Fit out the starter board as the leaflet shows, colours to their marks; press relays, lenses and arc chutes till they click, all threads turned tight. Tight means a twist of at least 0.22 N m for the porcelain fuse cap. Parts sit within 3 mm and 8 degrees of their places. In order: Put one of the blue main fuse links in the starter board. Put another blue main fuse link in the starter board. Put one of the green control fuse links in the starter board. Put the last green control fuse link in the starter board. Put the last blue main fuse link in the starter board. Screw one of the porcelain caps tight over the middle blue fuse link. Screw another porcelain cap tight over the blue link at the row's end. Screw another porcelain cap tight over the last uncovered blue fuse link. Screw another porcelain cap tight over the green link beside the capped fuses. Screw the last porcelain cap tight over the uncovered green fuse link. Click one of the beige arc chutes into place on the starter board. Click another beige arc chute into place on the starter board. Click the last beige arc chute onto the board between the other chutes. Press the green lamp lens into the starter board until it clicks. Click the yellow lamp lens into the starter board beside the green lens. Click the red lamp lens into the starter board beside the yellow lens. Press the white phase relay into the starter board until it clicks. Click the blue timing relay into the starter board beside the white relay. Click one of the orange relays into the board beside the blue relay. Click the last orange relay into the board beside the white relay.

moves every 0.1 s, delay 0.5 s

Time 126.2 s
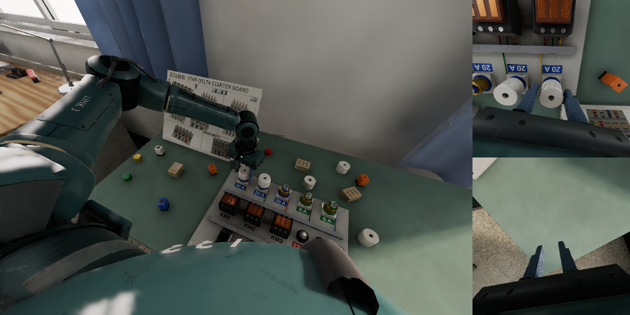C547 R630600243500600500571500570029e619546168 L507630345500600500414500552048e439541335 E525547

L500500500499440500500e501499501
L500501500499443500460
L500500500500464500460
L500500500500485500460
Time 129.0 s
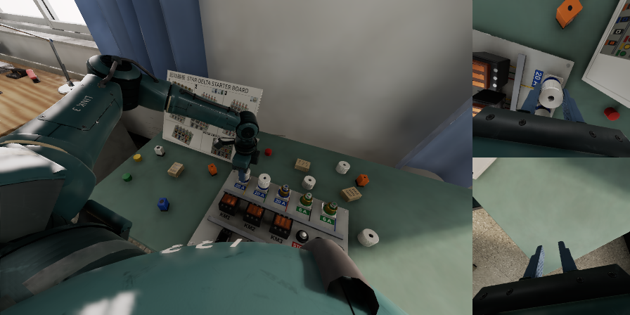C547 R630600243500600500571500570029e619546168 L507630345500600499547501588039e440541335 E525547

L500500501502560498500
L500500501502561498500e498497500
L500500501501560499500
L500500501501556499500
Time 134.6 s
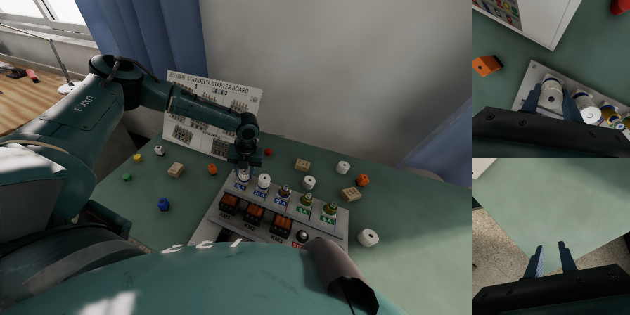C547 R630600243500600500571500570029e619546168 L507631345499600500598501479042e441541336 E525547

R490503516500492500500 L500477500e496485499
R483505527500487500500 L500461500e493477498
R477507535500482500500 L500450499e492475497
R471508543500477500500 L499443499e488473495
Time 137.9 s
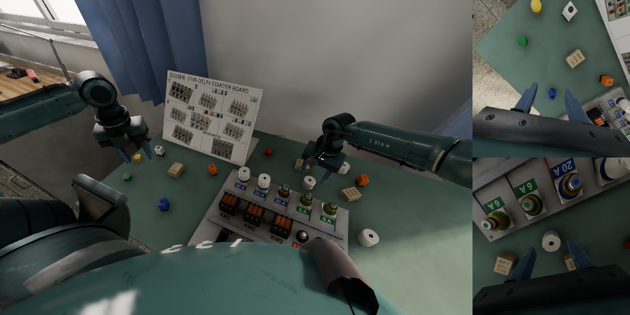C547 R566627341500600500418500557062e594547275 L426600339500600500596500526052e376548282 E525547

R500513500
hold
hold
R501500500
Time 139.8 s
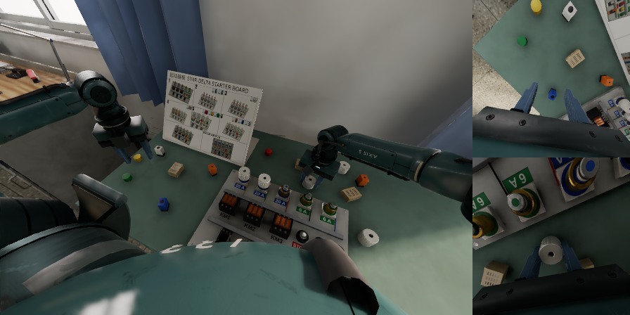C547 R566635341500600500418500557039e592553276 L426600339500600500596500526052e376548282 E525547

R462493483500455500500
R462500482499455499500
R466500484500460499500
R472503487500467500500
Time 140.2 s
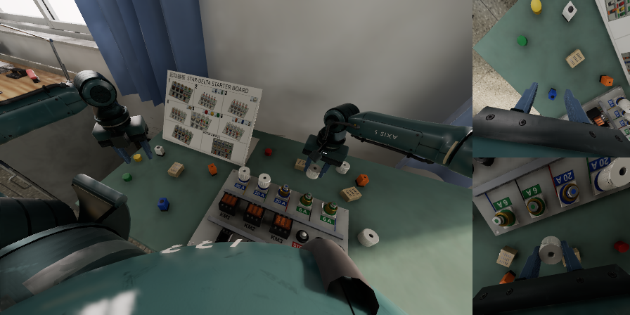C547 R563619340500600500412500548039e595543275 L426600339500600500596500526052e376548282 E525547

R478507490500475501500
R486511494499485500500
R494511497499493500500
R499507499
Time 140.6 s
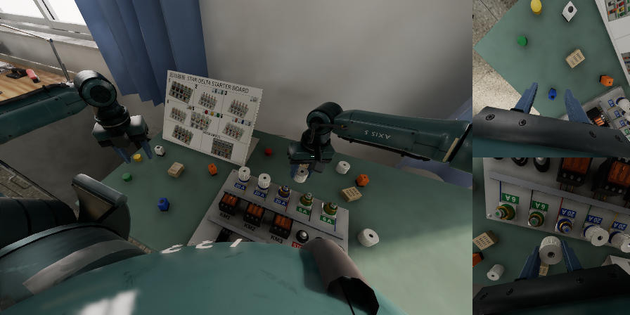C547 R549616333501600500401501489039e594540276 L426600339500600500596500526052e376548282 E525547

R500503500
R500500500501500500500
hold
hold
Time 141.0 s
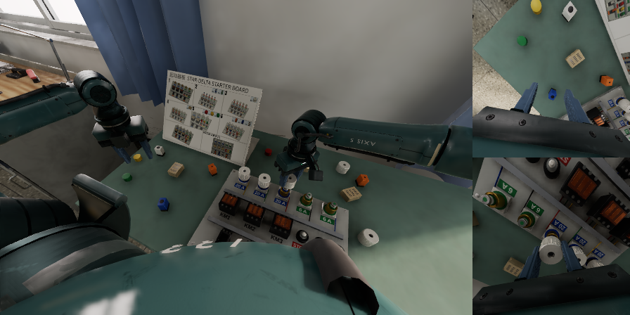C547 R541619330500600500409500459039e591541278 L426600339500600500596500526052e376548282 E525547

hold
hold
R500506501501500501500
R499512502502500501500
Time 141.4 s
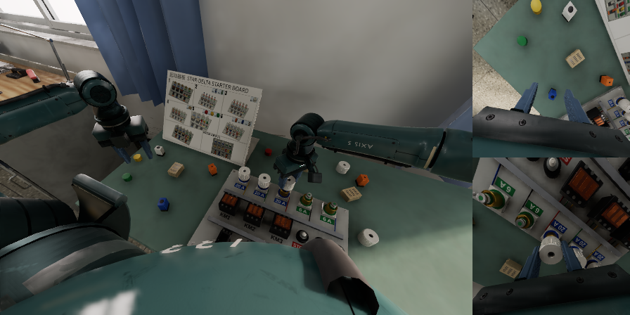C547 R540620329500600500409500458039e591542278 L426600339500600500596500526052e376548282 E525547

R500515501502500501500
R500512500
R500511500
R500509501
R500506500
hold
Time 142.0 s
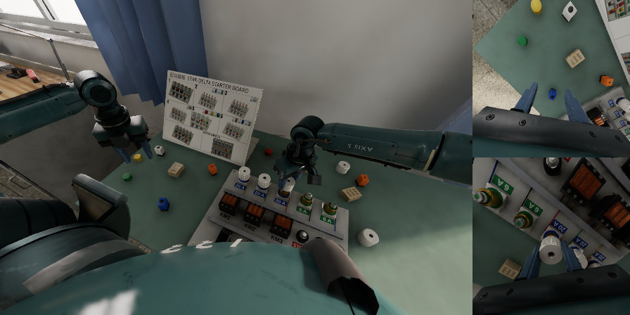C547 R541622330499600502409500458039e591544278 L426600339500600500596500526052e376548282 E525547

hold
R500502499499524500500
R500502499497547499500
R500502499497559500500e496499502
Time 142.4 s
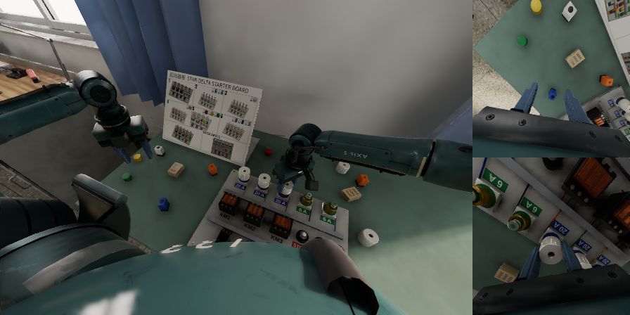C547 R540627330499600503409500458039e591546278 L426600339500600500596500526052e376548282 E525547

R500502499498560500500
R500502499499560500500
R499502499499560501500 L500500500
R499502499499561501500
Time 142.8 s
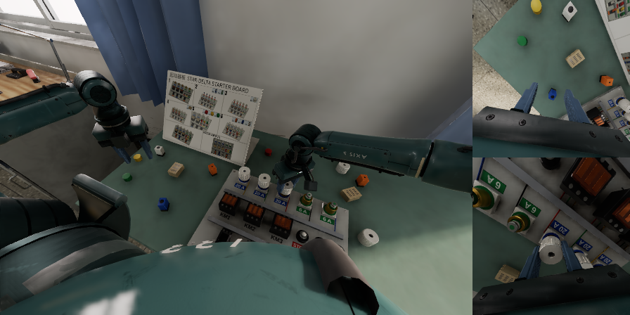C547 R540627330499600502405500469039e590546278 L426600339500600500596500526052e376548282 E525547

R499502499499561501500
R499502500500560502500
R498502500500560502500
R498502500500561502500e500500500
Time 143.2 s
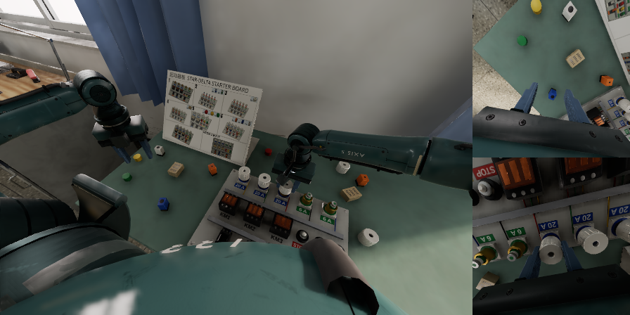C547 R541627330501600501413500549039e589546278 L426600339500600500596500526052e376548282 E525547

R498502500501560502500
R498502501501560501500
R498502501501560501500
R499502501502560501500
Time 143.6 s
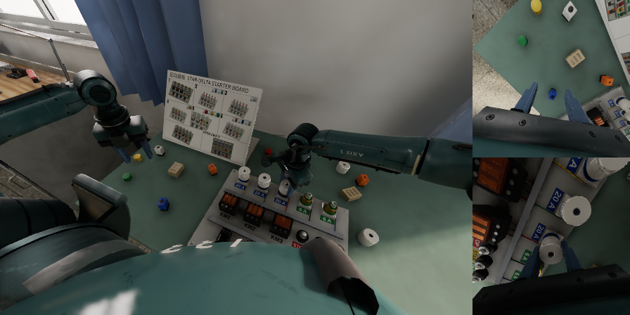C547 R541627330501600500480500598039e589546279 L426600339500600500596500526052e376548282 E525547

R499502502502560501500
R499502502502560500500e500497500
R499502502502560500500
R500502502502561500500
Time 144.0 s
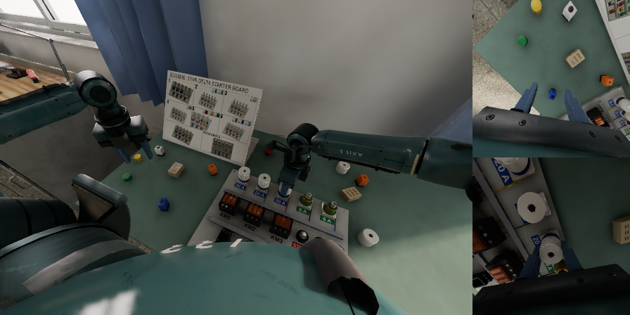C547 R541628330501600499562500579039e589546279 L426600339500600500596500526052e376548282 E525547

R500502502502560499500
R500502502502561499500
R501502502501561499500
R501502502501560499500
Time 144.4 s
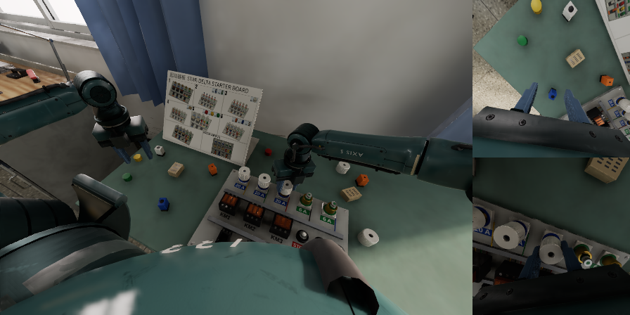C547 R541628330500600499600500506039e589546279 L426600339500600500596500526052e376548282 E525547

R501502501501560499500
R501502501501560499500e499497501
R501502501500556499500 Le500499500
R501502500500537499500
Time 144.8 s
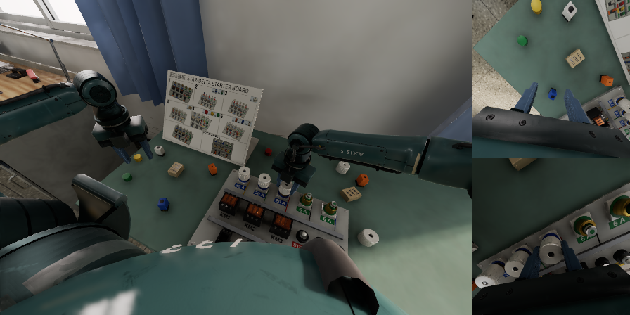C547 R540628330499600499569500428039e589545279 L426600339500600500596500526052e376548282 E525547

R501502500500515499500
hold
hold
R501502500500500499510
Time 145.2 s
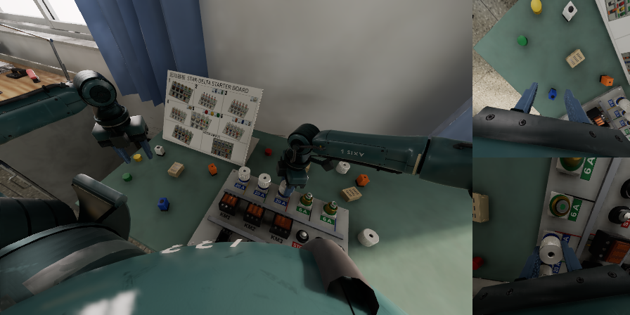C547 R540627330499600500491500400039e589545279 L426600339500600500596500526052e376548282 E525547

hold
hold
hold
R500499500500496499500
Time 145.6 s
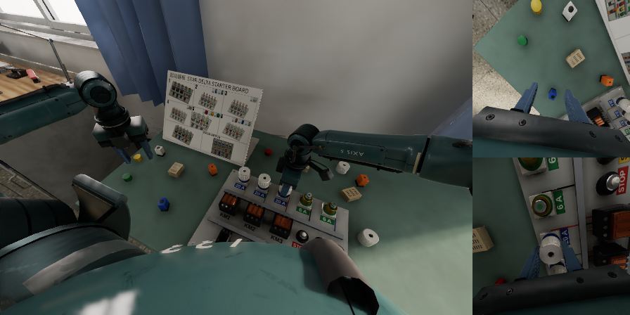C547 R540628330499600500460500409039e589544279 L426600339500600500596500526052e376548282 E525547

R500499500500476500500
R500499500500454500500
R500499500500443500500
R500499500500441500500
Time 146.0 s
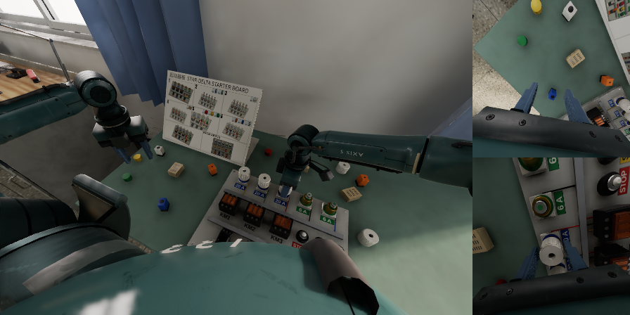C547 R540629330500600500460500409049e588545279 L426600339500600500596500526052e376548282 E525547

R500500500500440500500
R501500500500440499500
R500500500500440499500
R500500500500440500500
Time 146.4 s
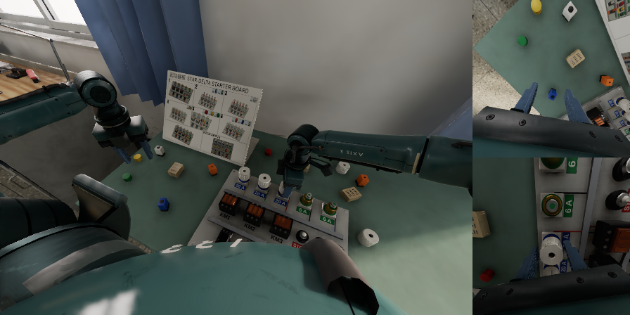C547 R541628330500600500491500400049e589545279 L426600339500600500596500526052e376548282 E525547

R499500500500440500500
R500500500500440500500
R500500500500440500500
R501500500500440500500e499497501
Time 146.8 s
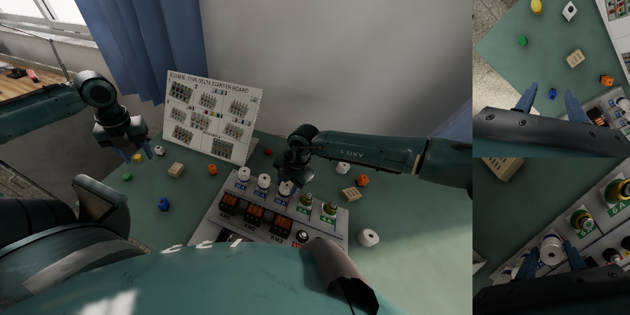C547 R541628330500600500569500428049e589546279 L426600339500600500596500526052e376548282 E525547

R500500500500440500500
R500500500500440500500
R500501500499440500500
R500500500500440499500
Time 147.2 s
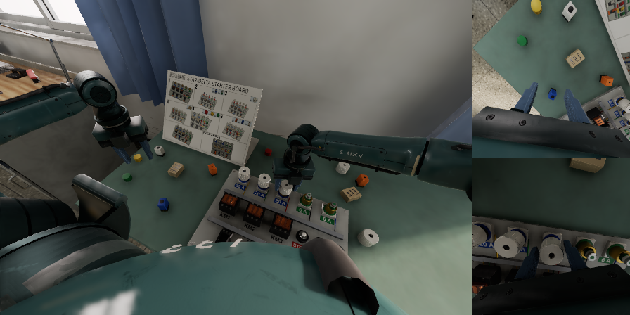C547 R540628330500600500600500506049e589546278 L426600339500600500596500526052e376548282 E525547

R499500500500440500500
R500500500500440500500
R501500500500440500500
R500500500500440500500
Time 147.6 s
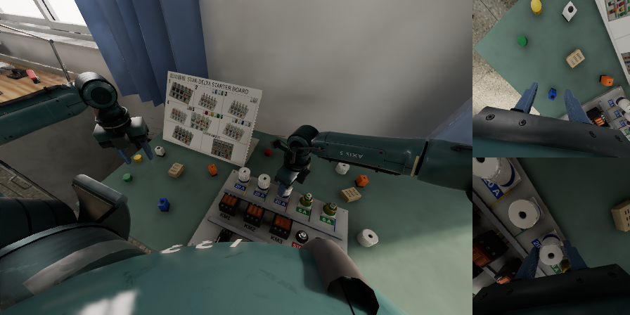C547 R541629330500600500561500579049e589546278 L426601339500600500596500526052e376548282 E525547

R500500500499440500500
R500500500500440499500
R500500500500441500500
R500500500500440500500
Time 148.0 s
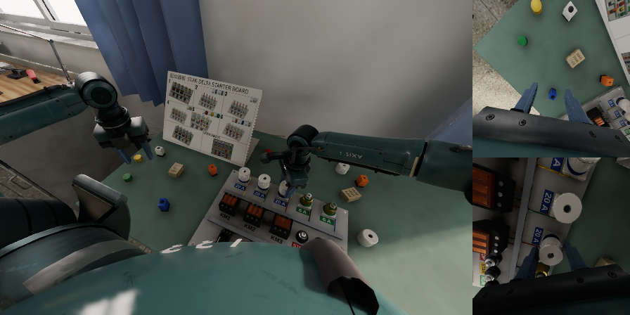C547 R540629330500600500479500598049e589547278 L426601339500600500596500526052e376548282 E525547

R500500500500440500500
R500500500500444499460
R500500500500464499460
R500500500500485500460
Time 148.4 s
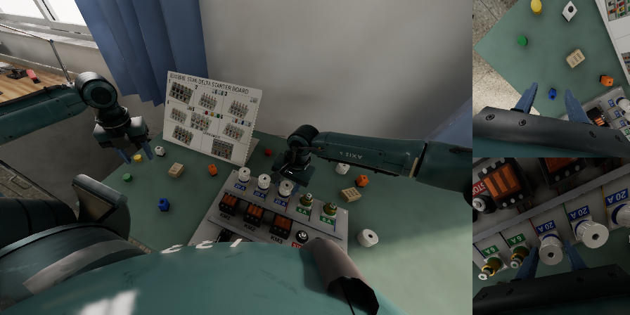C547 R541629330500600500412500548049e589547278 L426601339500600500596500526052e376548282 E525547

R500500500500498500490
R500500500500505500490
R500500500500524500490
R500500500500546500500e498497502
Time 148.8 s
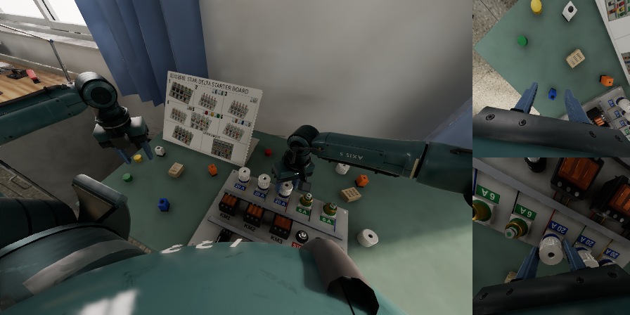C547 R541629330500600500406500467042e589548278 L426601339500600500596500526052e376548282 E525547

R500500500500558500500
R500500500500560500500
R500500500500560500500
R500500500500560500500
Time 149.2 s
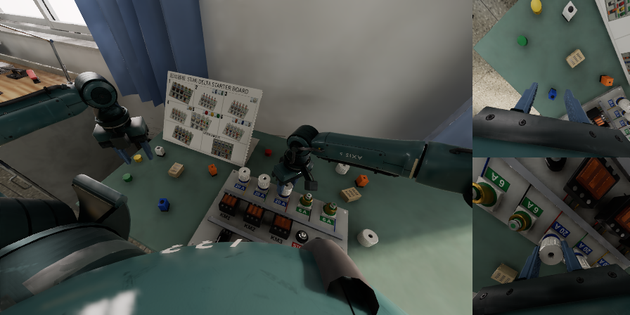C547 R541629330500600500410500457039e589548278 L426601339500600500596500526052e376548282 E525547

R500500500501560500500
R500500500501560500500
R500500500501561500500
R499500500501560500500
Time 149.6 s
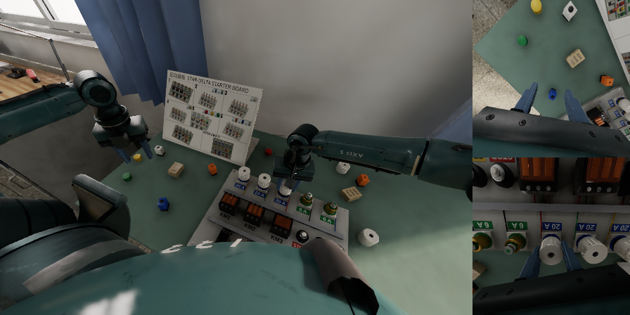C547 R541628330500600500404500528039e589546278 L426600339500600500596500526052e376548282 E525547

R499500501501560500500e500497500
R499500501501560500500
R500500501501561500500
R500500501501560500500
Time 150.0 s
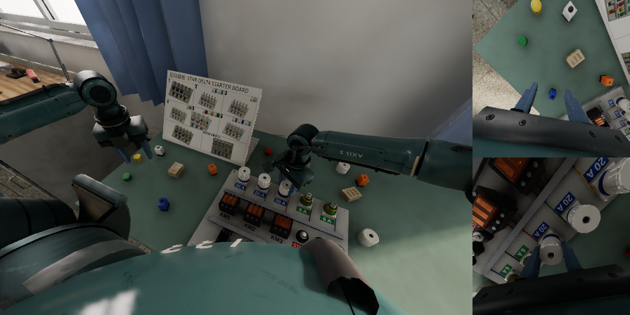C547 R541628330500600500459500591039e589547278 L426600339500600500596500526052e376548282 E525547

R500500501501561500500
R500500501501560500500
R500501501501560499500
R500501501501560499500e498496501
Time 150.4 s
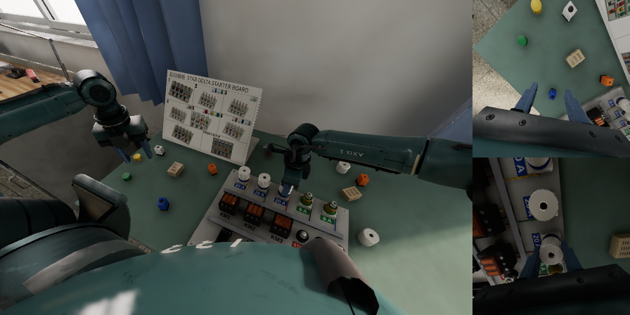C547 R541628330500600499543501590039e589546279 L426600339500600500596500526052e376548282 E525547

R500501501501561499500
R500501501500560499500
R500501501500561499500
R500501501500560499500
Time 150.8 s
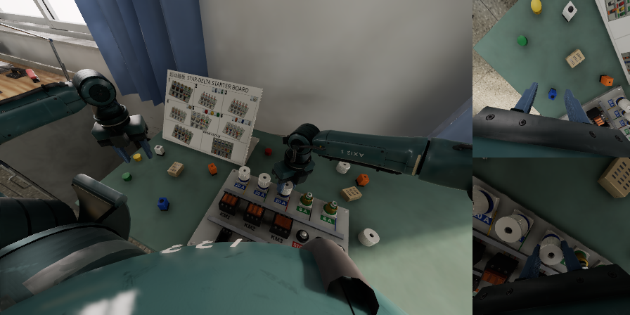C547 R541628330499600499597501526039e589546278 L426600339500600500596500526052e376548282 E525547

R500501501500561499500
R500501501500561499500
R500501501500560499500
R500501501500556500500e497496502
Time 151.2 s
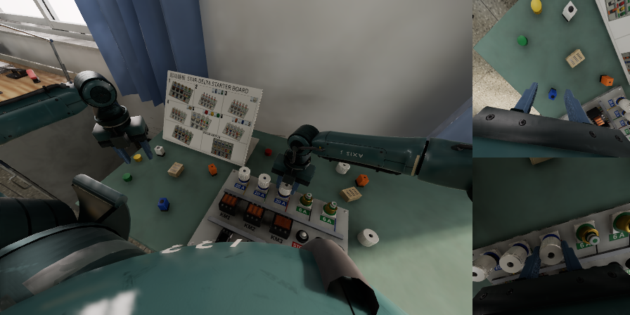C547 R540629330499600500582500443039e589546279 L426600339500600500596500526052e376548282 E525547

R500501500500536500500
R500500500500514500500
hold
hold
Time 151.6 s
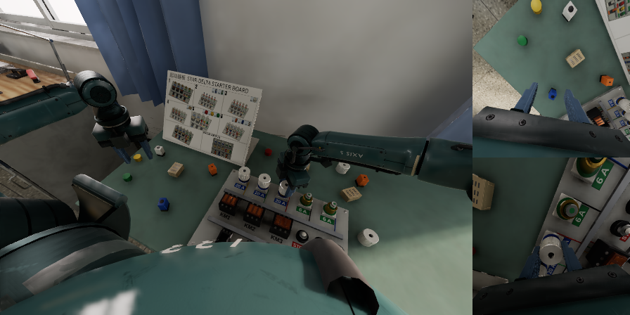C547 R540629330499600500510500400039e589546279 L426600339500600500596500526052e376548282 E525547

R500500500500500500510
hold
hold
hold
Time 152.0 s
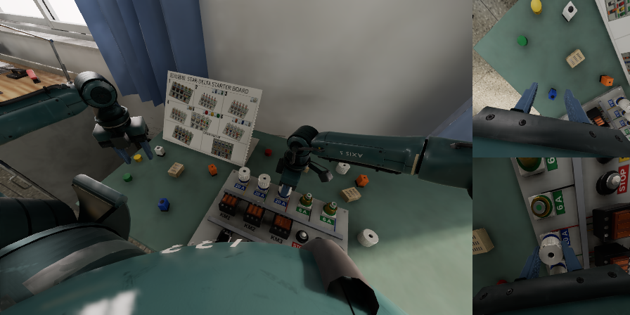C547 R540629330500600500458500409039e589545279 L426601339500600500596500526052e376548282 E525547

hold
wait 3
R500500500500496500500
R500501500500476500500
R500501500500454499500
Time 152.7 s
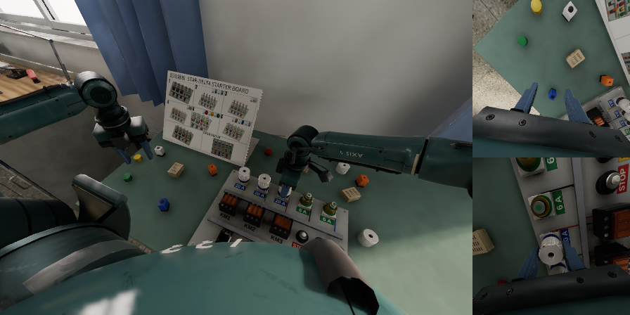C547 R540629330500600500458500409048e589545279 L426601339500600500596500526052e376548282 E525547

R500500500500443499500
R500500500500441500500
R500500500499440500500
R501500500499440500500
R500500500500439500500
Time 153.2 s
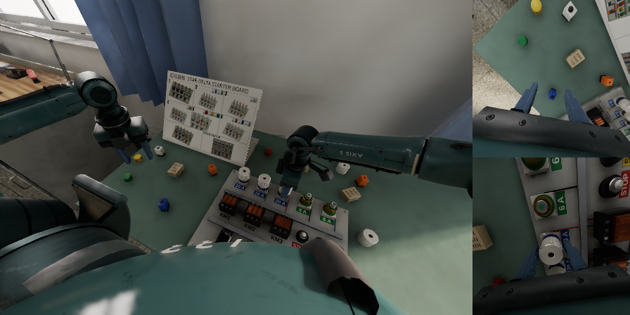C547 R540629330500600500470500404049e589545279 L426601339500600500596500526052e376548282 E525547

R500500500500439500500
R499500500500440500500
R500500500500440500500
R500501500500440500500
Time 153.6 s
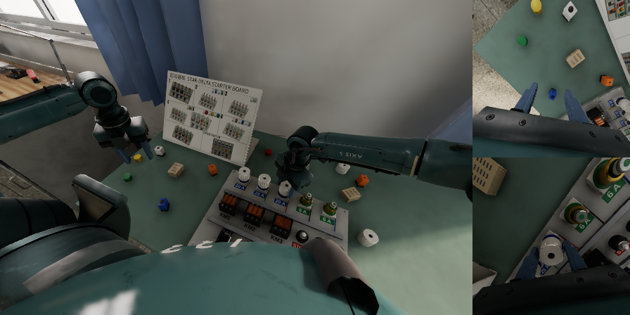C547 R541629330500600500551500414049e589546279 L426601339500600500596500526052e376548282 E525547

R500500500500439500500
R500500500500439500500
R500500500500440500500
R500500500500440500500e498497502
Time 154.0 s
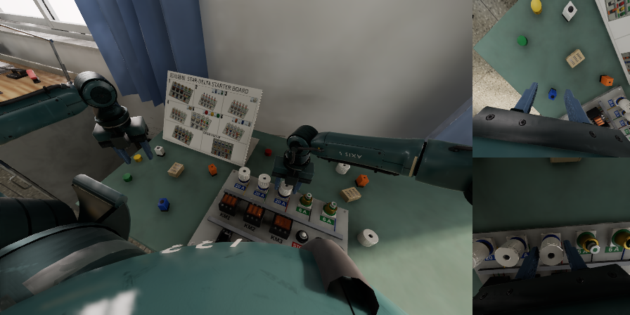C547 R540629330500600500599500483049e589547279 L426601339500600500596500526052e376548282 E525547

R500500500500439500500
R500500501500440500500
R500500500500440500500
R500500500500440500500
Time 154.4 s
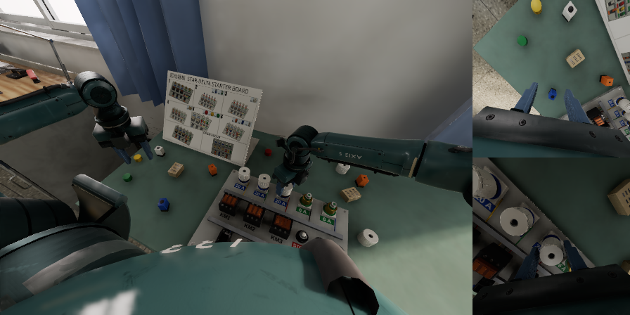C547 R540629330500600500577500564049e589547278 L426601339500600500596500526052e376548282 E525547

R500500500500439500500
R500500500500439499500
R501500500500440499500
R500500500499440500500
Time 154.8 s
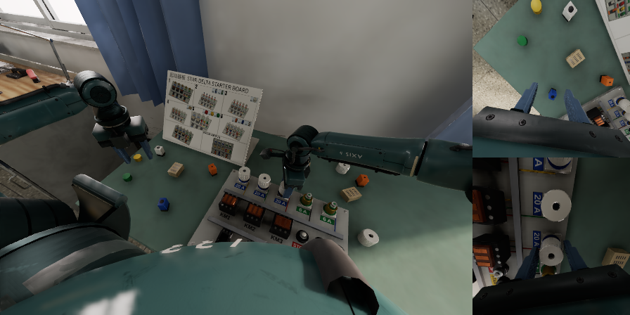C547 R541629330500600500501500600049e589546279 L426600339500600500596500526052e376548282 E525547

R500500500499440500500
R500500500500440500500
R500500500500444500460
R500500500500464500460
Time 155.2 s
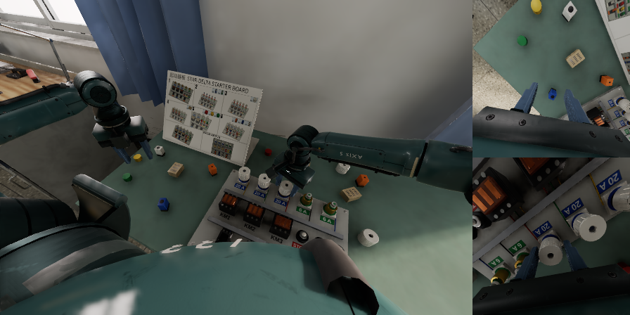C547 R541629330500600501424500565049e589547278 L426600339500600500596500526052e376548282 E525547

R500500500500486500460
R500500500500498500461
R500500500500504500500
R500500500500524500500e499496501
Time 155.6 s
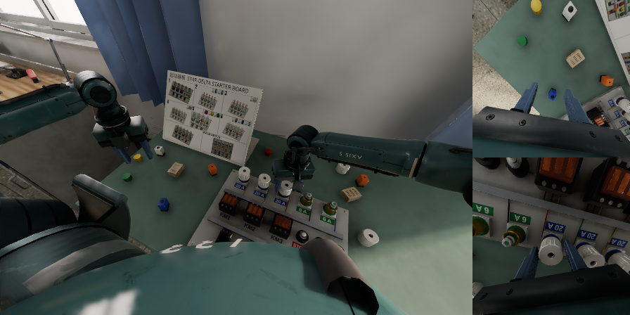C547 R541629330500600500401500485049e589548278 L426600339500600500596500526052e376548282 E525547

R500500500500546500500
R500500500500558500500
R500500500500560500500
R500500500500560500500
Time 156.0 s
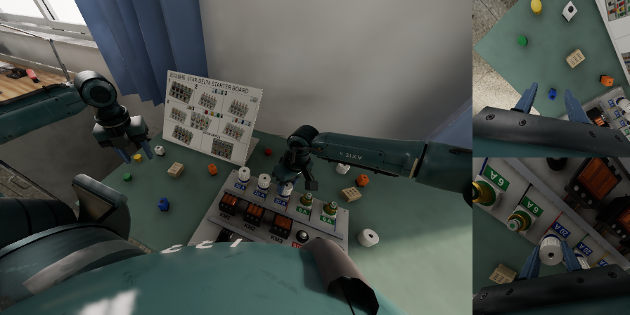C547 R541629330500600500411500454038e589548278 L426600339500600500596500526052e376548282 E525547

R500500500500560500500
R500500500500560500500
R500500500500560500500
R499500500500560500500
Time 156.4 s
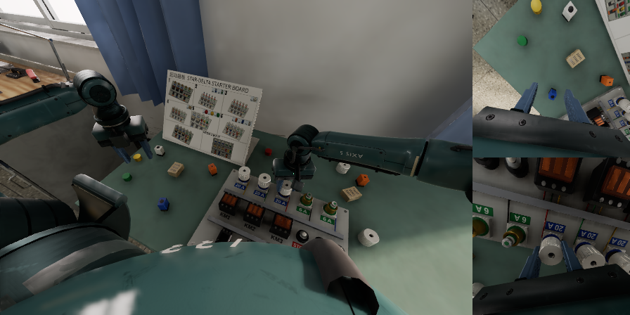C547 R541629330500600500400500507038e589546278 L426600339500600500596500526052e376548282 E525547

R499500500500560500500
R499500500500560500500
R499500501501561500500e499497501
R499500501501561500500
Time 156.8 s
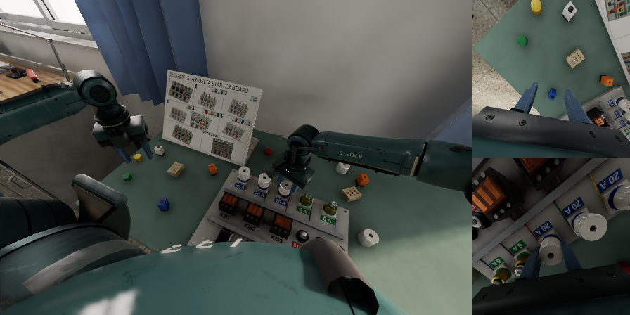C547 R541629330500600500441500580038e589547278 L426600339500600500596500526052e376548282 E525547

R499500501500560500500
R499500501501560500500
R500500501501560500500
R500500501501561500500
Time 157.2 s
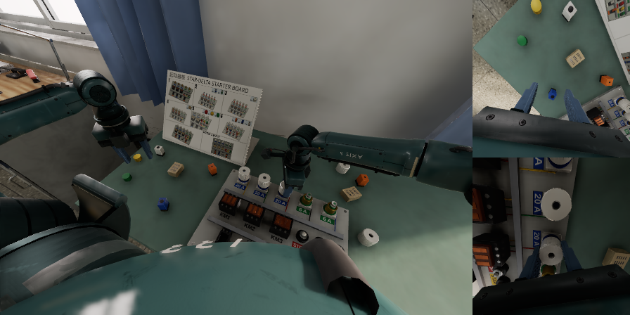C547 R541629330500600500522500598038e589547278 L426600339500600500596500526052e376548282 E525547

R500500501501561500500
R500500501501560500500
R500500501500560500500e497496502
R500500501500560500500
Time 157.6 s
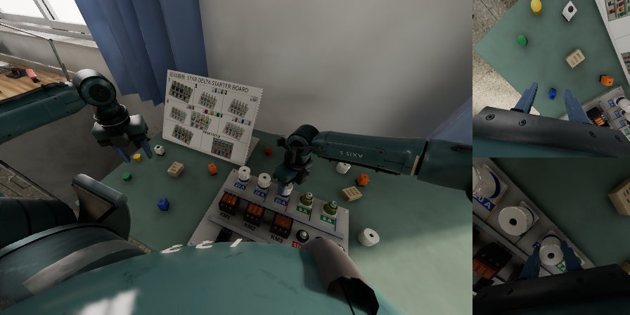C547 R541629330500600500588500547038e589546279 L426600339500600500596500526052e376548282 E525547

R500500501500560500500
R500500501500560499500
R501500501500560499500
R501500501500560500500
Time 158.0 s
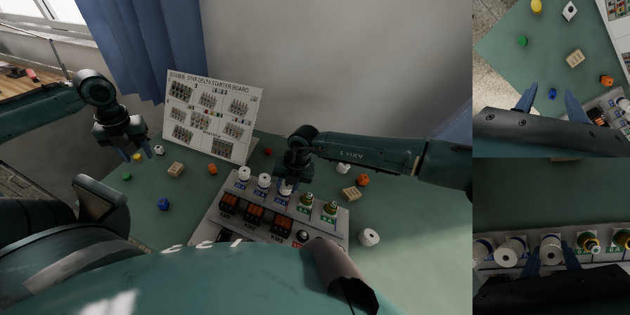C547 R541629330500600500593500462038e589546278 L426600339500600500596500526052e376548282 E525547

R501500501500556500500
R501500501500537500500
hold
hold
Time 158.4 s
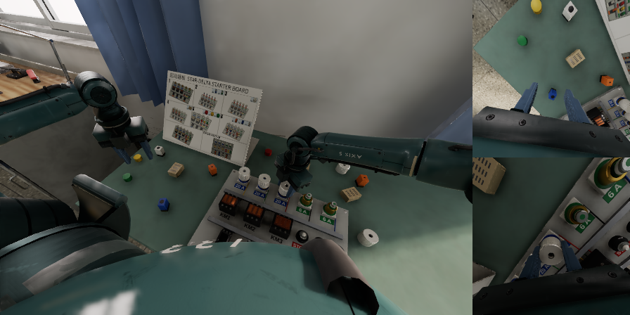C547 R540630330500600500532500405038e589546279 L426601339500600500596500526052e376548282 E525547

R501500500500500499500
hold
hold
R501500500500500500510
